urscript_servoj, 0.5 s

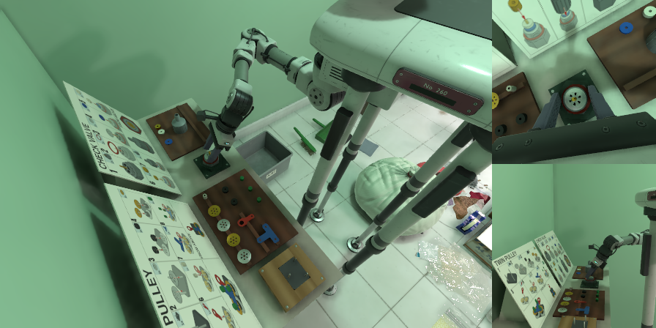R joints 11 92 -85 142 -115 82 73, 447 359 62, 26 46 -85, 86 -50 -1, 50. Torso joints 565. Base. Camera -26 678 744, 41 -44 -80, -74 -68 -1
servoj([0.1988, 1.6011, -1.4845, 2.4856, -2.0084, 1.4231, 1.2814])
rq_move(139)
set_torso([0.565])
set_base([0.000, 0.000, 0.0000])

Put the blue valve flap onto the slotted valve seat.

servoj([0.1817, 1.6458, -1.4098, 2.3905, -1.9250, 1.4865, 1.3278])
rq_move(146)
